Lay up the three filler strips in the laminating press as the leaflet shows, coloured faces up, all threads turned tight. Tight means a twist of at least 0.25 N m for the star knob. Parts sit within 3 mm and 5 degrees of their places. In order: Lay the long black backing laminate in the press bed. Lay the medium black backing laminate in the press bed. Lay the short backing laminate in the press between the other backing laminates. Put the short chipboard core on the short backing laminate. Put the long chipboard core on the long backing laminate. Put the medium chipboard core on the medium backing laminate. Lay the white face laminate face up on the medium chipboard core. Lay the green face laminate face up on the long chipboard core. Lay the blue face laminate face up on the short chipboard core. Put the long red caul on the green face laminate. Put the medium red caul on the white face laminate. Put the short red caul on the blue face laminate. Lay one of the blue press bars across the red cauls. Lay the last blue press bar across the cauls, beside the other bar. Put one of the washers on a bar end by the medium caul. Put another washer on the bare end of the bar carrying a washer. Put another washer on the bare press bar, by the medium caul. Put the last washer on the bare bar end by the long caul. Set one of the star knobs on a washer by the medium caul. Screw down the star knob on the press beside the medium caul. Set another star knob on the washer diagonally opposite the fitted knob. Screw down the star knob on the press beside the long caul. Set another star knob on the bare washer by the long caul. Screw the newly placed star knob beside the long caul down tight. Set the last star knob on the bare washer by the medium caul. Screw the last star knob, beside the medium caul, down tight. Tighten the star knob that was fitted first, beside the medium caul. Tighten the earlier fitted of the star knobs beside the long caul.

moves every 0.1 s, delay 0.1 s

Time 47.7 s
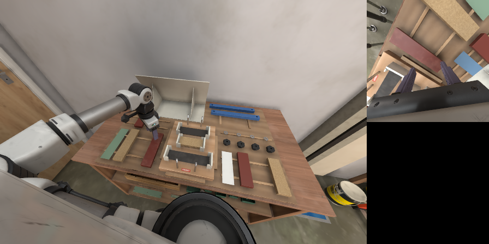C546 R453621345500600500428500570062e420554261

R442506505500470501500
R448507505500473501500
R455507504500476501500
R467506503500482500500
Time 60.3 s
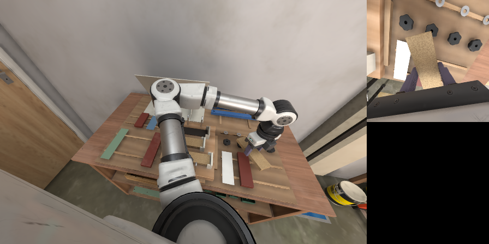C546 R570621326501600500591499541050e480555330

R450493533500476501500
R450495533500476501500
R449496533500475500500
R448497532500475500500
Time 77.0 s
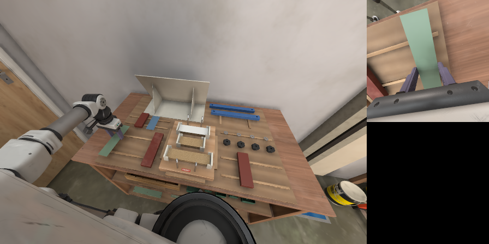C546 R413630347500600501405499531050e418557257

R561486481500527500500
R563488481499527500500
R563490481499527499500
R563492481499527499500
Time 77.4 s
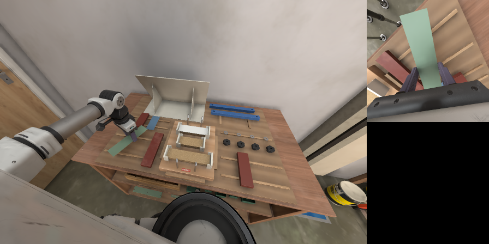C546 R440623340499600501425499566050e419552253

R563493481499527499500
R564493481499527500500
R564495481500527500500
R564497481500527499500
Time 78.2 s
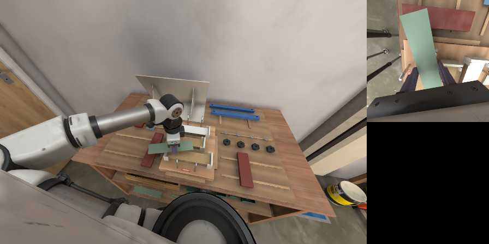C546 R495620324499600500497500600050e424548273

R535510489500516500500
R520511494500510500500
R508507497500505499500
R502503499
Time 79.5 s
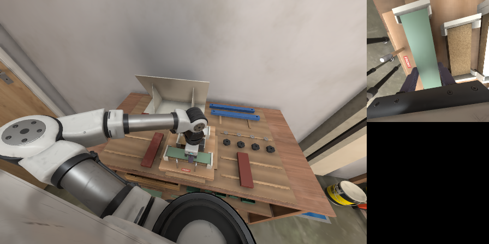C546 R508630320500600500518500598050e428552285

hold
hold
hold
R500500500500500500513
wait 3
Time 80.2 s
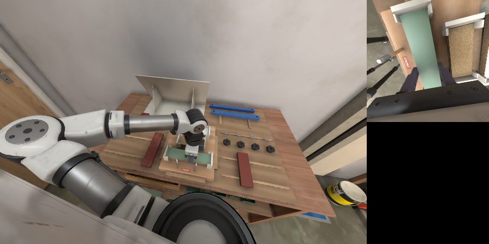C546 R508630320500600500518500598052e428552285

hold
hold
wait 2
R500489500
R498478503501499500500
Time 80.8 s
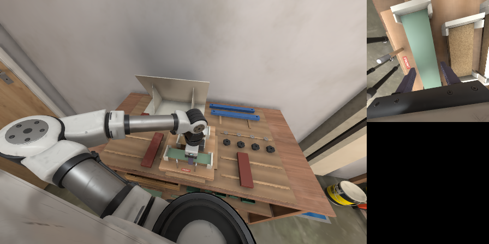C546 R509629320500600500518500598063e428551284

R489477517501489500500
R479481532500479500500
R471488542500473500500
R466494546500471500500
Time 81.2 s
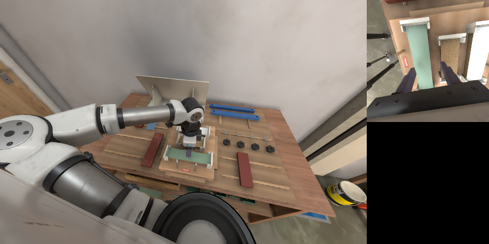C546 R502620330500600500497500600063e428547280

R463498546500471500500
R462500546500470500500
R461501545500470501500
R460501544501470501500
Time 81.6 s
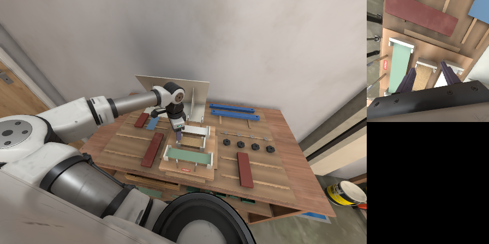C546 R485619349500600500453501588063e428548282

R459503543501470500500
R458504542501471500500
R458506541501471501500
R458507540500471501500
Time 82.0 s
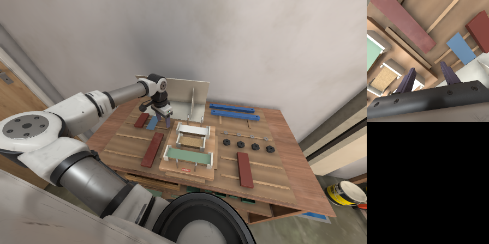C546 R467620367500600500419500559063e430550287

R462509536500473500500
R467511529501477500500
R477511520501484501500
R487510512501490501500
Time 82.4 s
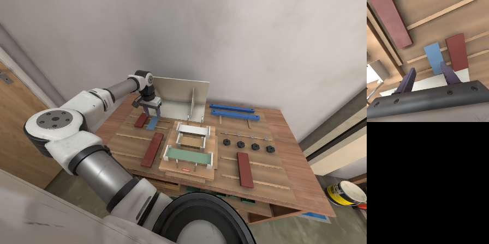C546 R451624381501600500403501525063e433555294

R495507505501495501500
R499503501
hold
R500500500500500500500
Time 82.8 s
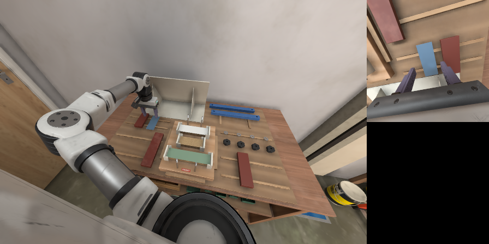C546 R449627383500600500402500519063e433556295

hold
R501502500
R501508500
R500516500
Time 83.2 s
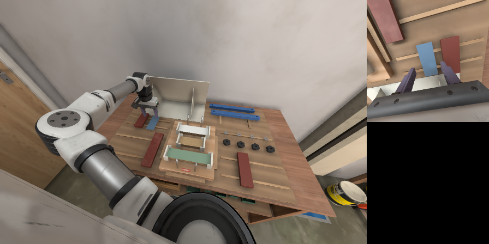C546 R449627383500600500402500519063e433556295

R500522500500499500500
R500524500
R500522500
R500519500
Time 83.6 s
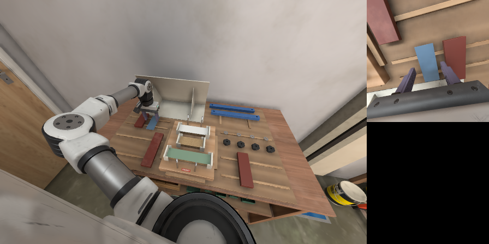C546 R449637383500600500402500518063e432561296

R500515500
R500510500
hold
hold
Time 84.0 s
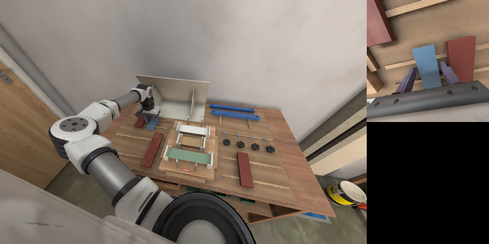C546 R449642383500600500402500518063e432563297

hold
R500500500499500500484
hold
hold
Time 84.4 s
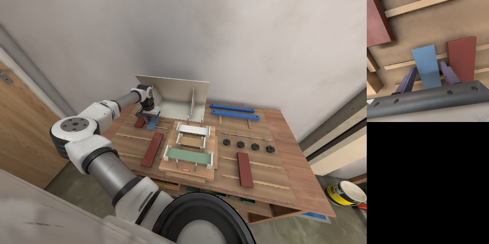C546 R449642383500600499402500518059e432563297

hold
hold
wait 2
R500491500
R500480500501501500500
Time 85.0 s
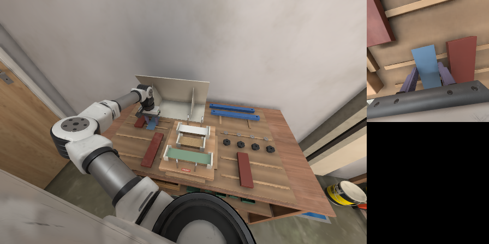C546 R449642383500600499402500518050e432563297

R504470495501507500500
R510465489500514500500
R521468480500522500500
R530475471500528500500
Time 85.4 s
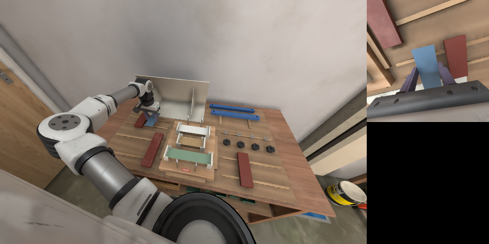C546 R452629380500600501405499532050e431555292

R536482467499531500500
R540487467499532499500
R542490468499532499500
R542492468499531500500
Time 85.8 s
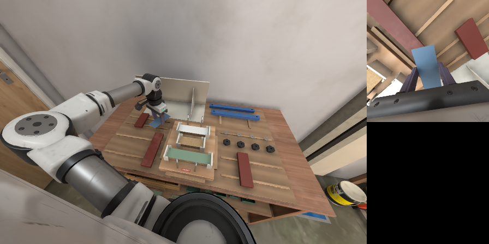C546 R468621366500600501430499572050e429550285

R543495468500531500500
R544497469500531500500
R545499470499531500500
R544502472499531500500
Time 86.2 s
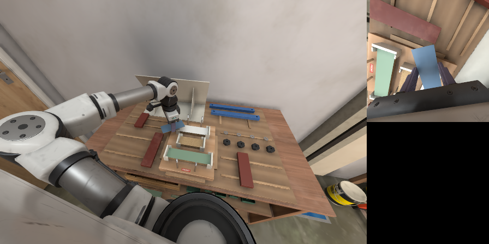C546 R488619353500600501471499596050e430548286

R541506475499529499500
R535508478500525499500
R524510485500518499500
R514510492500511500500
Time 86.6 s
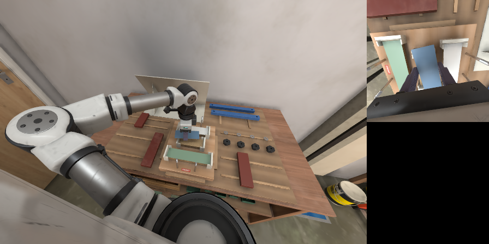C546 R504622343500600501511499599050e432550291

R506506497500505500500
hold
R500500500
hold
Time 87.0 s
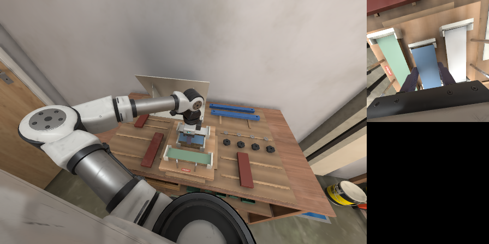C546 R507624341500600501518499598050e432551292

R500501500
R500504500499500500500
R500508499
R500510499
R500511500
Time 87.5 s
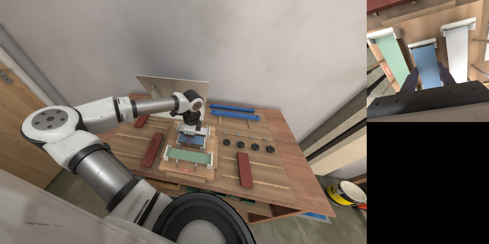C546 R507626341500600500518500598050e432553293

R500509500
R500507500
R500504500
hold
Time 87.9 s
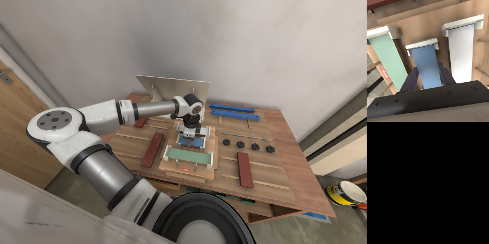C546 R507630341500600500518500598050e432554294

hold
R500500500500500500513
hold
hold
hold
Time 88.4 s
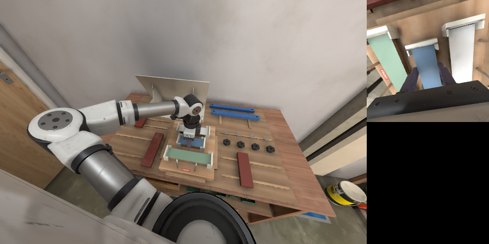C546 R507630341500600500518500598056e432554294

hold
hold
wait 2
R500489500
R498478500500499500500
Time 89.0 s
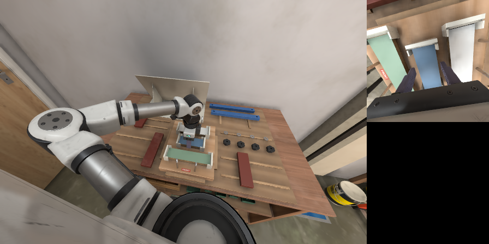C546 R507628341500600500518500598063e432553293

R490477500500489501500
R480481500500479501500
R473487500500473500500e489493476
R469492499500471500500
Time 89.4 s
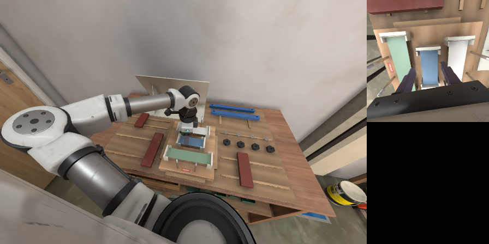C546 R499620341500600500491500600063e430548286

R467496500500470500500e486505475
R466497500500470500500e485513476
R466499500500470500500e488508476
R467500499500471500500
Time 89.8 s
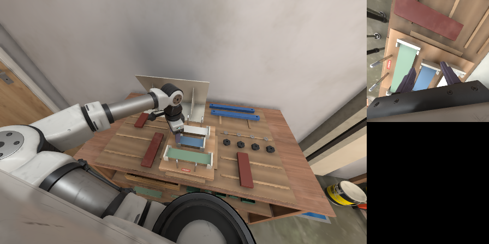C546 R484618341500600500448500585063e424551275

R467501499500471500500
R467502500500470501500
R467504500500470501500
R468506500500471500500
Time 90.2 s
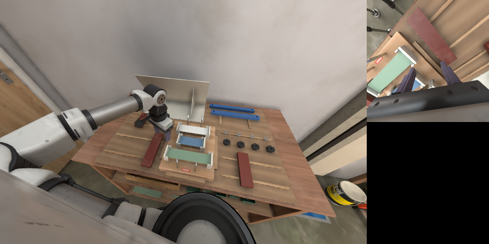C546 R470619340500600500416500554063e422549265

R472508499500474500500
R478510499500478500500
R486510500500484500500
R493509500500489500500
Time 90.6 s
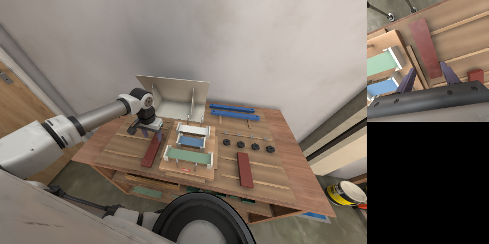C546 R460623340500600500403500523063e421550260

R498506500
R500502500
hold
hold
R500508500501500501500
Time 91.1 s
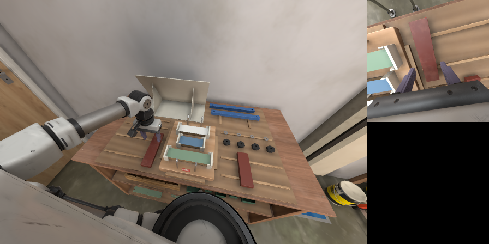C546 R459625340500600500402500519063e421550260

R500517500
R500523500
R500525500
R500524500
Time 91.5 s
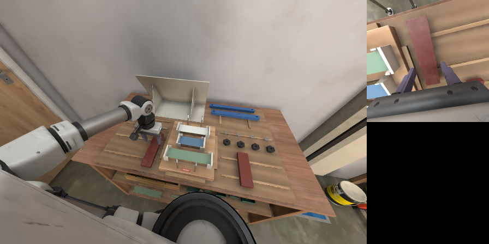C546 R459633340499600500402499519063e420554262

R500520500
R500514500
R500509500
R500505500
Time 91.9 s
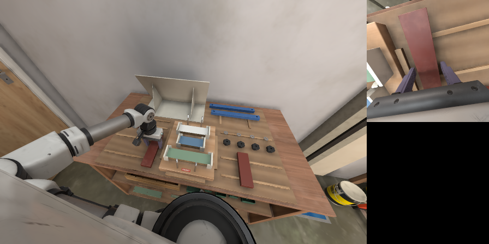C546 R459640340499600501402499519063e419557263

hold
hold
hold
R500500500499500499482
hold
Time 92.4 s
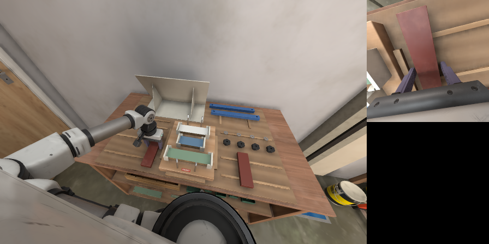C546 R459641340499600500402499519063e419558263

hold
hold
hold
hold
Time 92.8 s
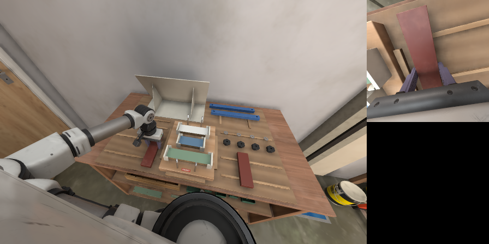C546 R460641340500600500402500519050e419558263

hold
R500491500
R500480500500501501500
R501470499500507501500
R503464498500514500500
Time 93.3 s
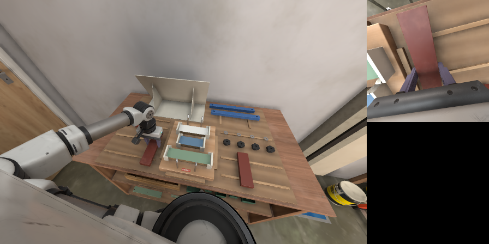C546 R460634339499600500403499523050e420554262

R510464494500522500500
R519468490500528500500
R528477486500531500500
R534486484499531500500
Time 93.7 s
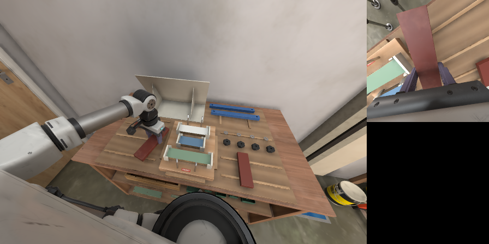C546 R467620336499600501419499559050e421548260

R538493483499531500500
R539497483500531500500
R539500484500531499500
R539502484499531499500
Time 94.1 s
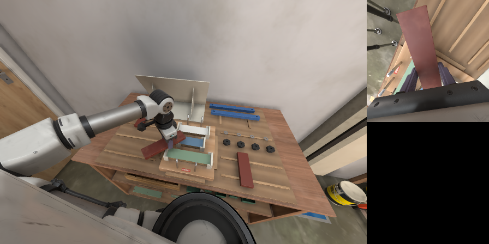C546 R484618329499600501455499589050e422549265

R539504485499531500500
R539505485500530500500
R536506487500527500500
R530506489500524500500
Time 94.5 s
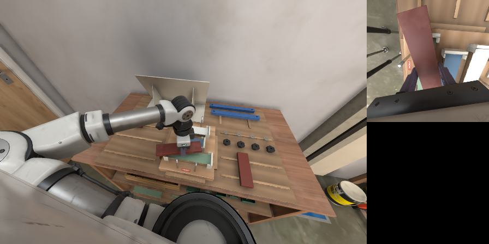C546 R501620323499600501498499600050e425551277

R522506492499518499500
R514505495499511499500
R506503498500505500500
R502500499
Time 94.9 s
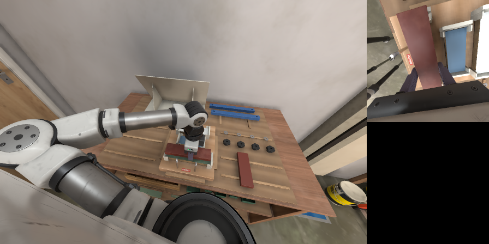C546 R508623320500600500518500598050e427552283

hold
hold
R500504500
R500508500500501500500
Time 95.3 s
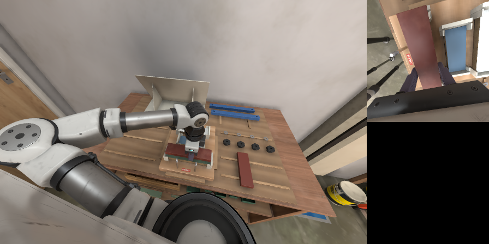C546 R508623320500600500518500598050e427552284

R500510500
R500511500
R500509500
R500507500
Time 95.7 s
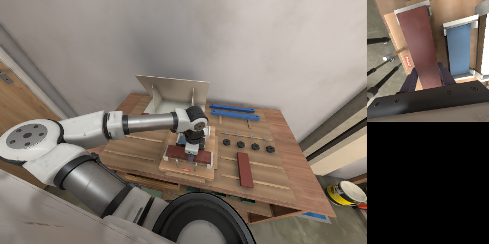C546 R508628320500600500519500598050e427554285

hold
hold
hold
R500500499500500499513
hold
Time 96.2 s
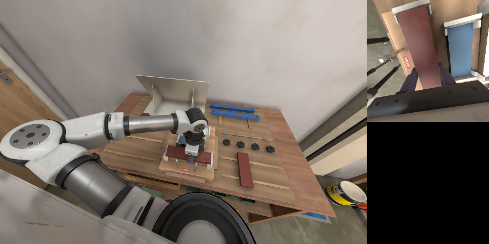C546 R508629320500600500519500598050e427555285

hold
hold
hold
hold
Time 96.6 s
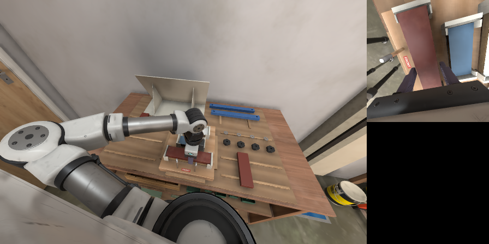C546 R508629320501600500519500598063e427555284

hold
hold
R500490500
R500477500499502501500
R504466500499512501500
